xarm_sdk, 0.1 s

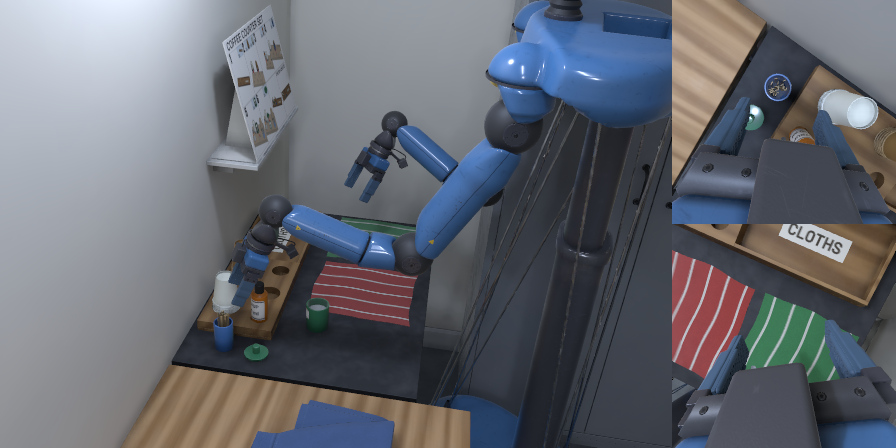R 515 -210 182, 35 33 -88, 69 -73 0, 94. L 630 357 157, 35 20 -91, 52 -85 1, 78. Base. Camera 7 1572 1101, 27 -83 -49, -94 -33 4
right.set_servo_cartesian([515.3, -209.6, 182.1, 180.0, -28.7, 43.3])
right.set_gripper_position(850)
left.set_servo_cartesian([630.3, 356.7, 157.3, 179.3, -23.9, 31.6])
left.set_gripper_position(703)
base.move(0.0, 0.0, 0.0)

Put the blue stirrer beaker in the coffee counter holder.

right.set_servo_cartesian([515.1, -209.8, 182.1, 180.0, -28.7, 43.3])
left.set_servo_cartesian([636.3, 370.4, 137.2, 179.7, -21.0, 34.6])
base.move(0.0, 0.1, 0.0)
